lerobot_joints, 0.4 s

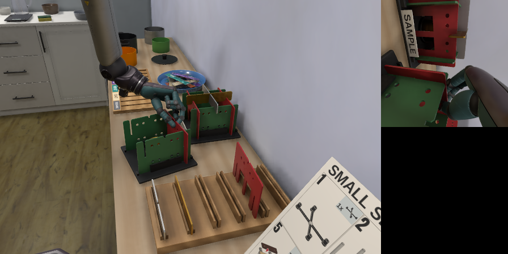R joints -20 73 8 97 61 -63 -75, 564 61 106, 18 -74 -64, 98 20 5, 0, tips 15 40 125, 24 53 126, 5 54 125, -10 43 56, -22 42 51. Torso joints 869. Camera 365 -628 553, 28 79 -54, 95 -32 3
{"j1.pos": -19.8, "j2.pos": 72.8, "j3.pos": 8.4, "j4.pos": 97.2, "j5.pos": 61.3, "j6.pos": -62.5, "j7.pos": -75.3, "grip.pos": 0, "thumb_x.pos": 14.9, "thumb_y.pos": 40.4, "thumb_z.pos": 124.6, "index_x.pos": 24.3, "index_y.pos": 53.2, "index_z.pos": 126.1, "middle_x.pos": 5.3, "middle_y.pos": 53.7, "middle_z.pos": 125.1, "ring_x.pos": -10.4, "ring_y.pos": 42.9, "ring_z.pos": 55.6, "little_x.pos": -22.0, "little_y.pos": 41.9, "little_z.pos": 50.5, "t1.pos": 868.7}

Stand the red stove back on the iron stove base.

{"j1.pos": -19.8, "j2.pos": 73.1, "j3.pos": 8.3, "j4.pos": 96.9, "j5.pos": 61.3, "j6.pos": -62.5, "j7.pos": -75.2, "grip.pos": 3, "thumb_x.pos": 14.5, "thumb_y.pos": 36.8, "thumb_z.pos": 124.7, "index_x.pos": 24.4, "index_y.pos": 56.4, "index_z.pos": 125.9, "middle_x.pos": 5.4, "middle_y.pos": 56.9, "middle_z.pos": 125.1, "ring_x.pos": -10.7, "ring_y.pos": 43.1, "ring_z.pos": 55.4, "little_x.pos": -21.5, "little_y.pos": 41.9, "little_z.pos": 50.4, "t1.pos": 868.7}
